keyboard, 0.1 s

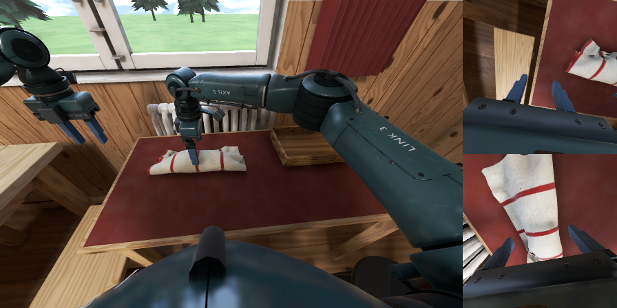R -114 344 384, 1 100 1, 6 1 -100, 110. L -386 264 333, -1 100 0, 100 1 8, 50. Base. Head -6 44. Camera 427, 0 69 72, 100 0 0

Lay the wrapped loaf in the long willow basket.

R> f2 e1
